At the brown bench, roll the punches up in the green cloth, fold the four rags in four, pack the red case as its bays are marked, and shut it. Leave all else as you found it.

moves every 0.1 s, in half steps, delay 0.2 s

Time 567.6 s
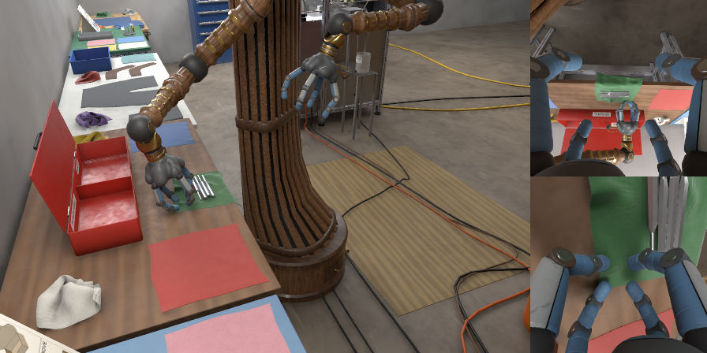C531 R424681522528596507581480445037t500471676i528500675m500528675r473500675e429595617 L531621581459590483586531459139t500580679i579500679m500421679r421500679e649556646

R497498503t500502500i498500500m500498500r502500500
R497500501t500493505i511500508m500511508r489500508
R497502501499500504500t500493504i509500506m500509506r491500506
R497502501498500506500t500499501i502500502m500501502r498500502
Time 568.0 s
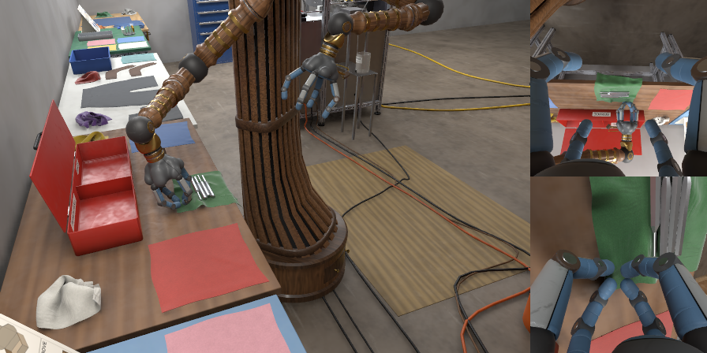C531 R423681522528596507581480445020t500478674i517500672m500517672r483500671e429595617 L531621581459590483586531459139t500580679i579500679m500421679r421500679e649556646

R497502501497500507500t500505498i489500494m500488494r510500495
R496504500497500507500t500508497i484500492m500484492r515500493
R497504503497500507500t500507497
R497502503499500508500t500502500i496500499m500497499r504500499
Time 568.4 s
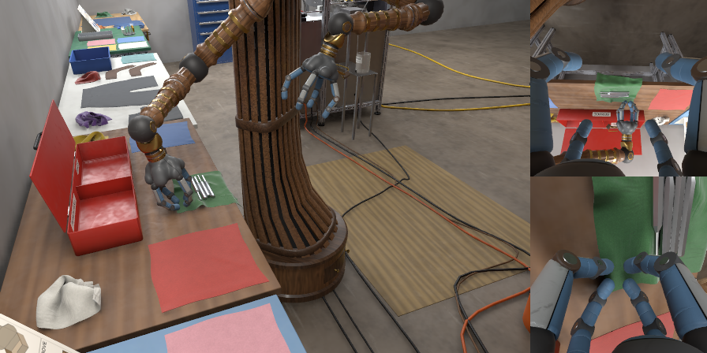C531 R423681522525597505582482445023t500478675i521500675m500520675r480500675e430595618 L531621581459590483586531459139t500580679i579500679m500421679r421500679e649556646

R499500504499500508500t500491506i513500508m500512508r488500508
R497498501497500507500t500493506i510501508m500509508r491501508
R497500503497500507500t500495506i506500506m500506506r494500506
R497504503498500506500t500498504i499500502m500499502r499500503
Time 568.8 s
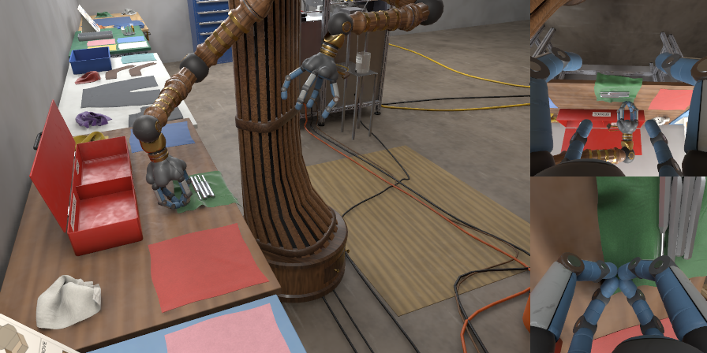C531 R422682522520598505583486445009t500484673i512499671m500512671r488499672e430596619 L531621581459590483586531459139t500580679i579500679m500421679r421500679e649556646

R495506502500500504500t500500503i496500500m500496500r501500502e507508498
R496508500500500504500t500501502i495500500m500495500r502500502e507508498
R497508501498500506500t500501502i495500500m500495500e504504500
R497508503498500506500t500501502i495500500m500495500r502498501
